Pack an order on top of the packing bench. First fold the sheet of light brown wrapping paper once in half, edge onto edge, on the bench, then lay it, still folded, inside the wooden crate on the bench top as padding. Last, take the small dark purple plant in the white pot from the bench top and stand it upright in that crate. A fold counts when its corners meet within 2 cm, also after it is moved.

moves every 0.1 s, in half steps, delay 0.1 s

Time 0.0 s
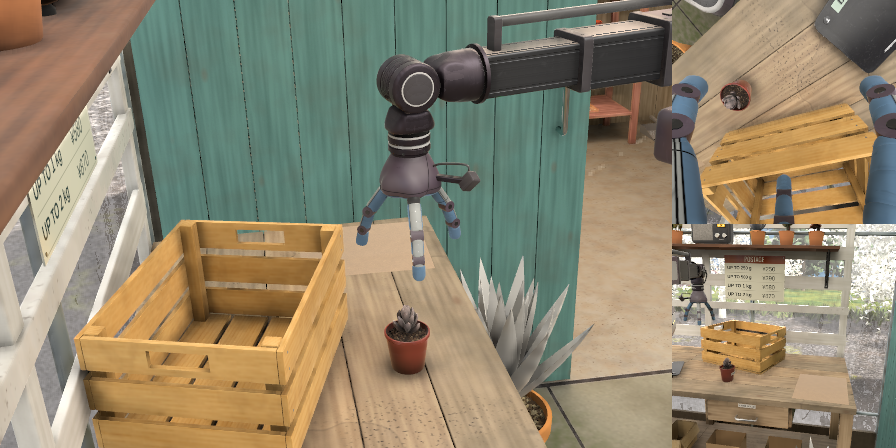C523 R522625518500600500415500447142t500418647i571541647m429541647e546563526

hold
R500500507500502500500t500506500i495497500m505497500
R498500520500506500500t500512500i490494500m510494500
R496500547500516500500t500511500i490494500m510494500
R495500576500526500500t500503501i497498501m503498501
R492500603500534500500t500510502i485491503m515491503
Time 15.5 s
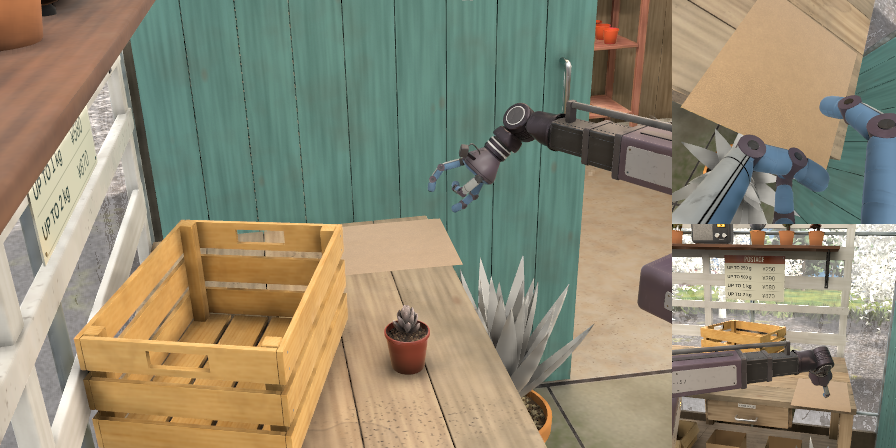C523 R556677682429570493490500600064t500528602i539523646m461523647e614634666

R500532500e498532501
R500552500e497546502
R500566500e494554501
R500572500e494558501
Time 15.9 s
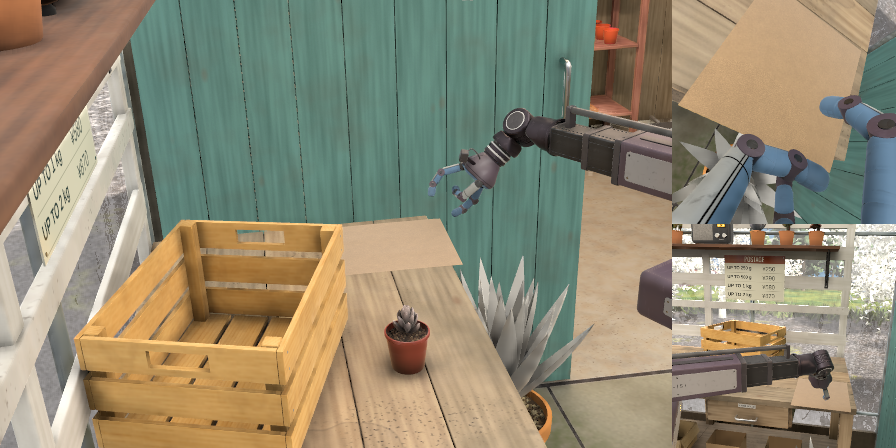C523 R556683682430571493490500600064t500528602i539523646m461523647e614640666

R500570500e496558500
R500566500e498558501
R500566500e498558501
R500560500e501558502
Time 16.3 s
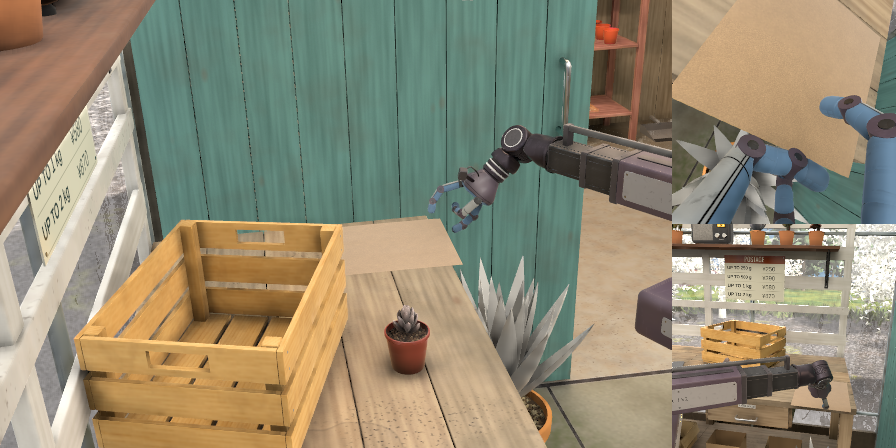C523 R556693682431572493490500600064t500528602i539523646m461523647e613651666

R500550500e505556501
hold
R501514502
hold
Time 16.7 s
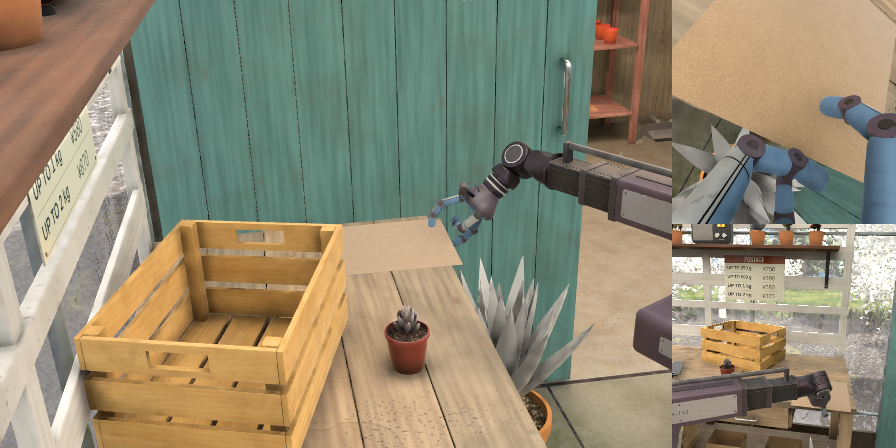C523 R556701682429570493490500600064t500528602i539523646m461523647e614658666

hold
R500500500
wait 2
Ri490494501m511494500
Ri493496503m506496503
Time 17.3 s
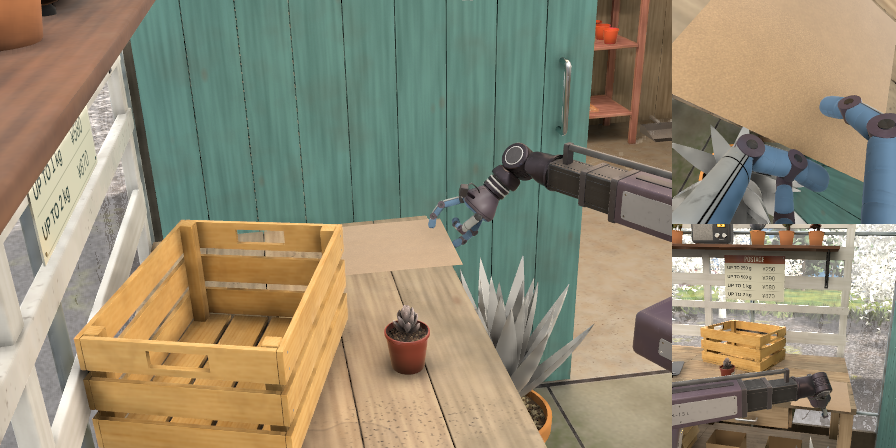C523 R556701682429571493490500600063t500528602i539522646m461523647e614658666

Ri492496502m508495502
Ri491495501m509494501
Ri489494499m512493499
Ri489493498m512493498
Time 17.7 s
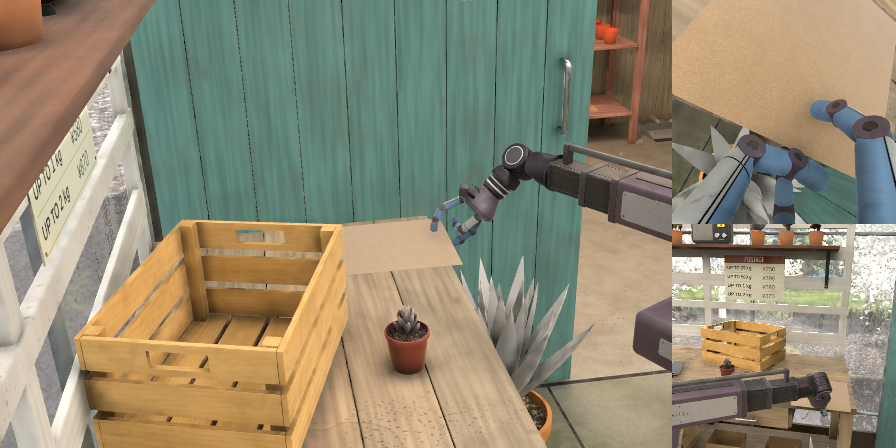C523 R556701682429571493490500600046t500528602i528516649m472516649e614658666

Ri489493498m512493498
Ri489494498m512493497
Ri489494498m511494497
Ri489494497m511494496
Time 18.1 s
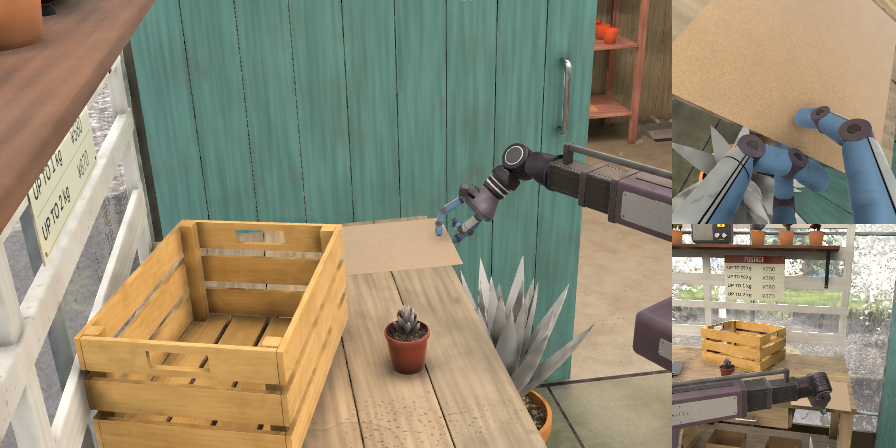C523 R556701682429571493490500600025t500528602i515508646m487508646e614658666

Ri489494496m511494496
Ri491495496
hold
Rt500500499
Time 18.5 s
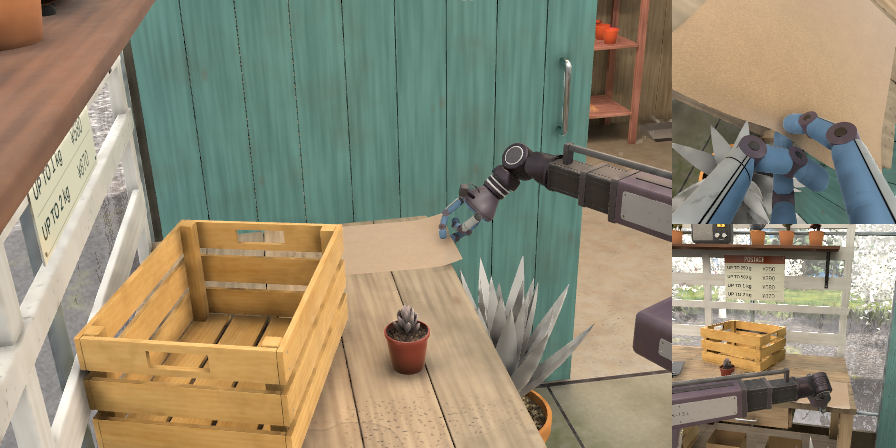C523 R556701682429571493490500600013t500528601i508502645m494502644e614658666

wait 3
R500496500t500500501
R500486500e500488500
R500472500e500472500
R500456500e500458500
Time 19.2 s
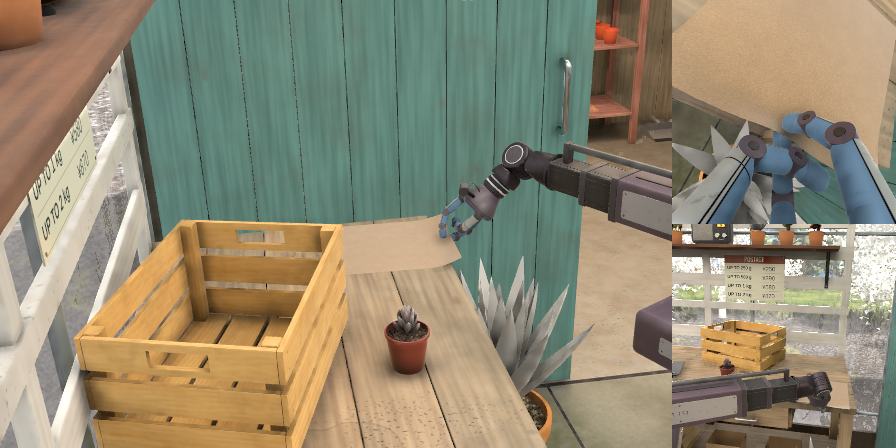C523 R556698682429570493490500600013t500528602i508502645m494502644e614656666

R500442500t500500498e503448501
R500430500t500499497e505442501
R500428500e505442501
R500430500e505442501
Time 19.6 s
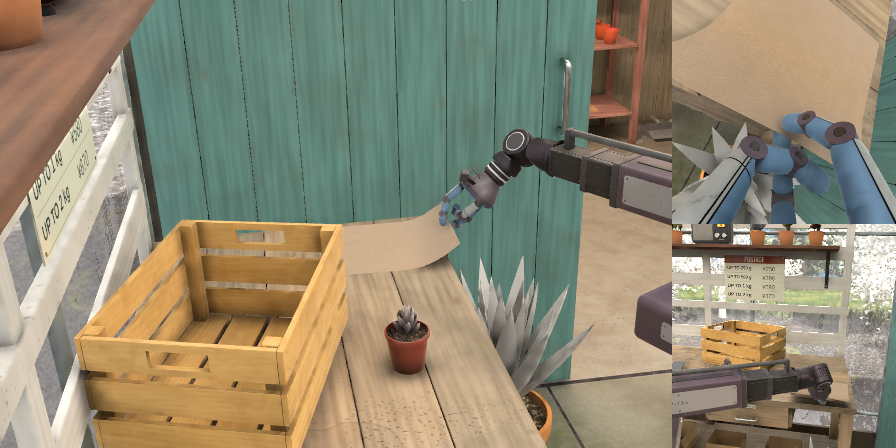C523 R556689682428569493490500600013t500527600i508502645m494502644e615647666

R500434500e501442502
R500434500t500501501e501442502
R500436500t500501502e500442500
R500434500e501442502
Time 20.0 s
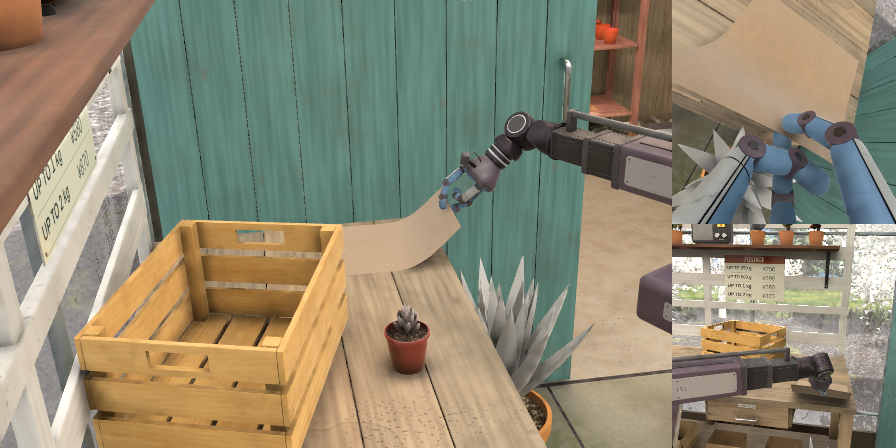C523 R556679682428569493490500600013t500528600i508502645m494502644e615637666

R500434500t500500502e501442502
R500434500t500500501e500442500
R500436500t500500498e500442500
R500434500e500442500
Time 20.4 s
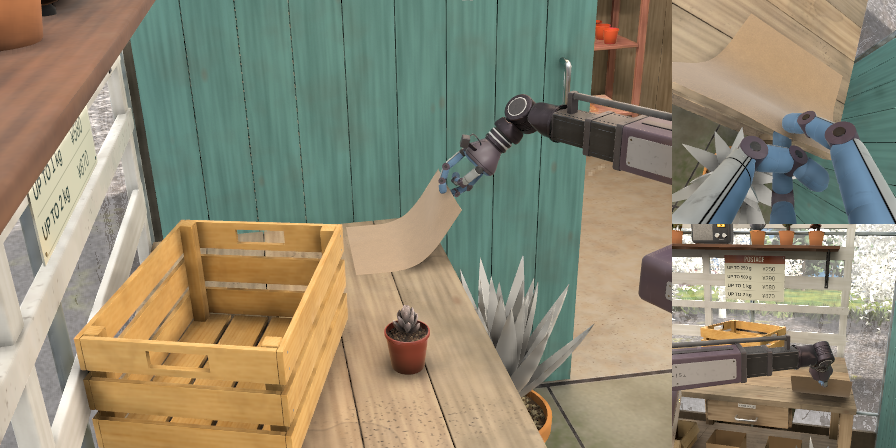C523 R556669682428569493490500600013t500528602i508502645m494502644e615627666

R500438500e498442501
R500446500e496442500
R500460500e494454501
Rt500500501
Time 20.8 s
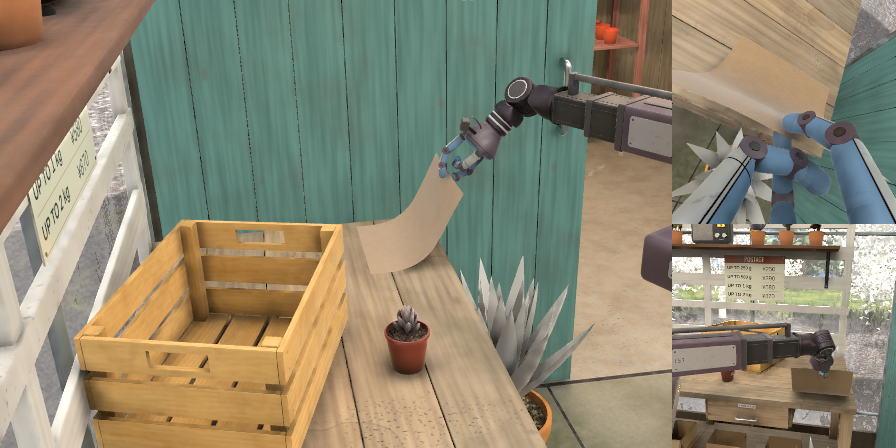C523 R556660682429570493490500600013t500528600i508502645m494502644e614617666

Rt500500502
Rt500500502
Rt500500502
Rt500500501
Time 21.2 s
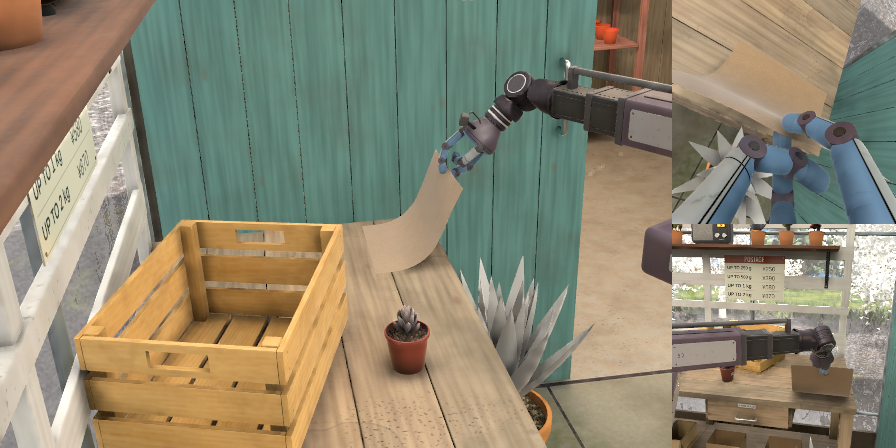C523 R556659682429570493490500600013t500528601i508502645m494502644e614616666

Rt500500498
hold
R497504499501500497500
R493510500500500493500
R483522499501500486500
R473534498502500476500t500500501
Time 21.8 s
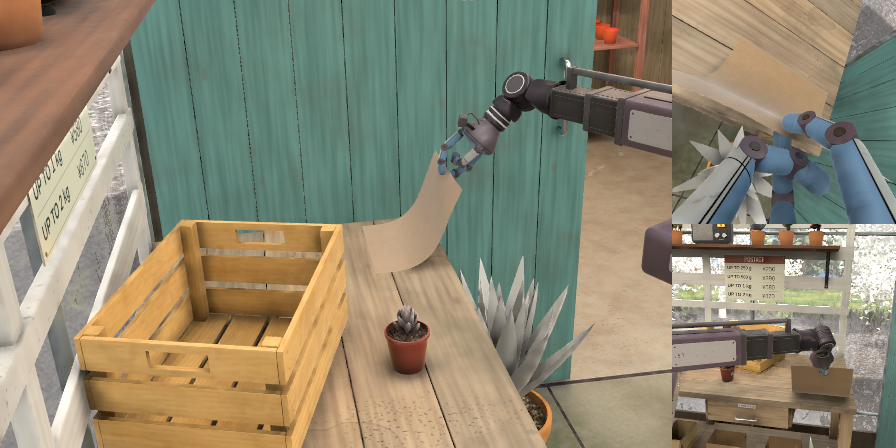C523 R555661682432573493490500600013t500528600i508502645m494502644e612616666

R463544497503500466500
R458548497504500460500t500500502
R456546496504500460500
R456542496504500460500
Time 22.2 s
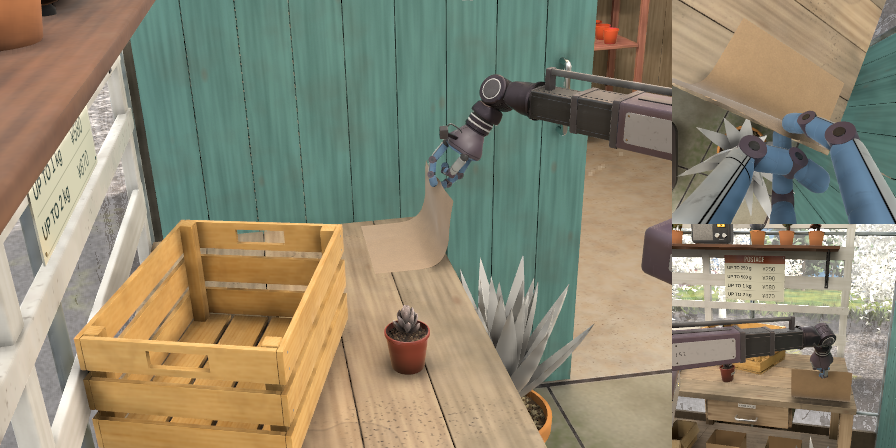C523 R549668681448585495490500600013t500528602i508502645m494502644e598616666

R455536495504500460500t500500498
R453532496504500460500
R453528496504500460500
R453524496504500460500
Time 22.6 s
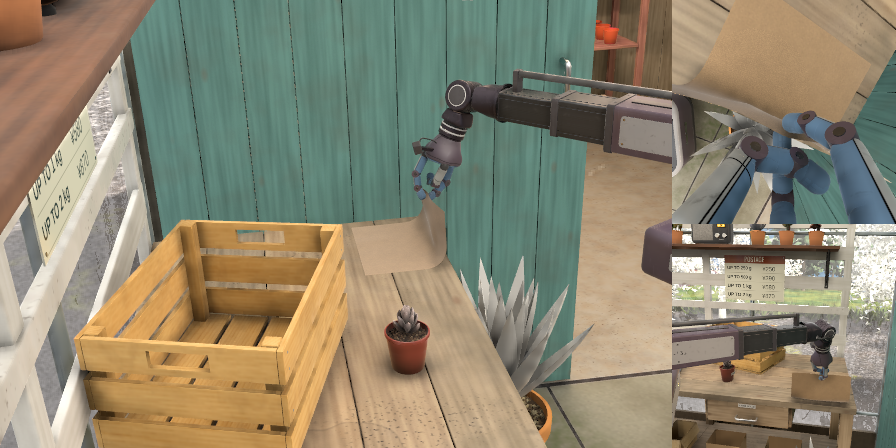C523 R542674680469595497490500600013t500528600i508502645m494501644e580616665

R453518496504500460500
R453514496505500462500t500500501
R451510497503500463500
R449506496503500466500t500500502
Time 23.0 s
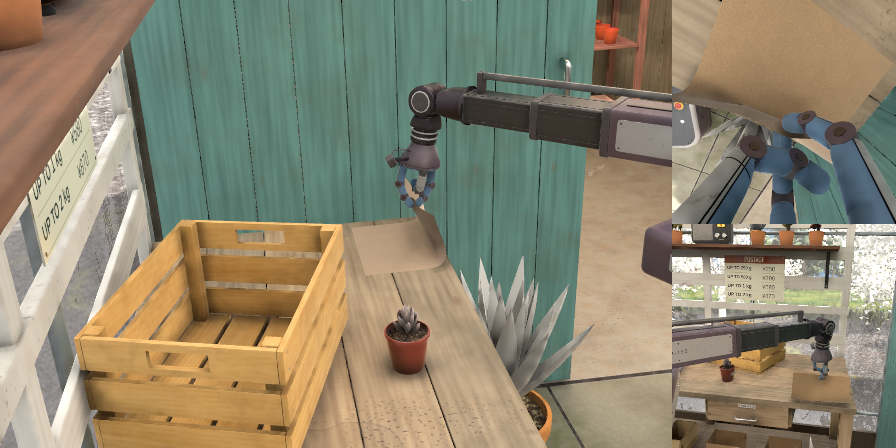C523 R535677680490600499490500600013t500528601i509502645m494501644e561616665

R443502495502500468500
R438500493503500470500
R432496492502500473500t500500498
R428494492502500476500t500499497
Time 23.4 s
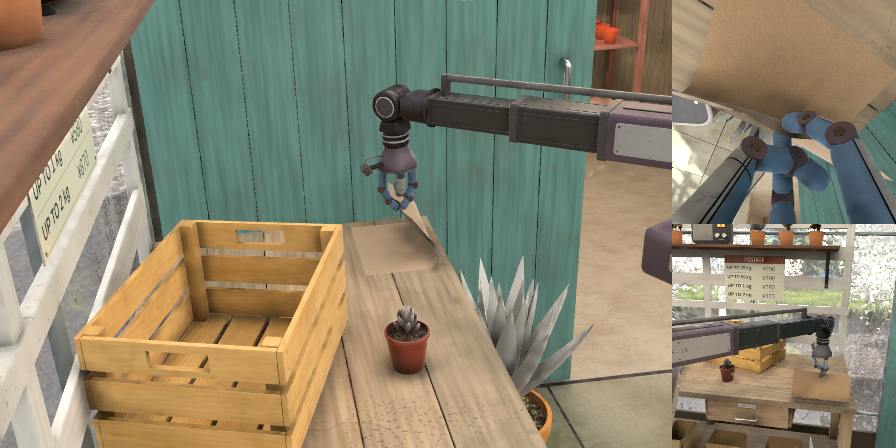C523 R525677679508600501490500600013t500528602i509502645m494501644e541616665

R426494493503500477500
R422492491502500480500
R416494492503500482500t500500501
R408494490501500486500
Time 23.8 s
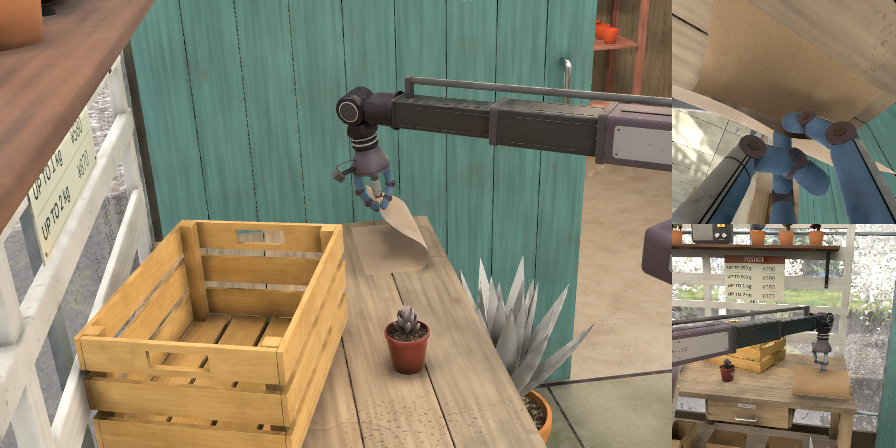C523 R511676677521598502490500600013t500528600i509502645m494501644e522616664

R402496492
R398498489t500501502
R408498490
R428500492
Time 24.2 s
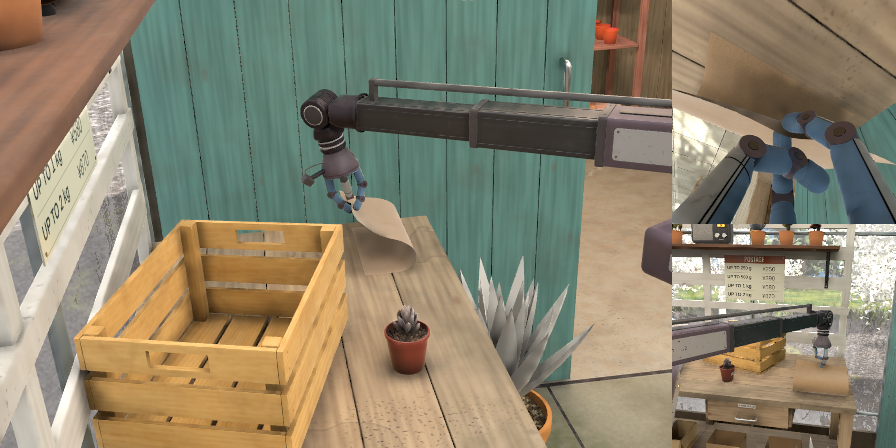C523 R497676676524597502490500600013t500528602i509502645m494501644e504616663

R453500496t500499498
hold
R493500500500500500500
hold
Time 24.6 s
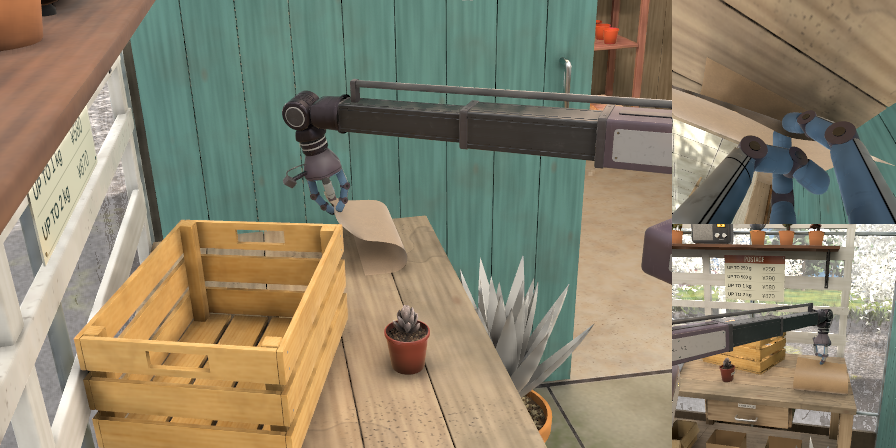C523 R491676675524597502490500600013t500527600i509502645m494501644e498616663

hold
Rt500501501
R500504500
R500516500t500501501e500518500
R500536500t500500502e500534500
R500554500t500500501e503550501
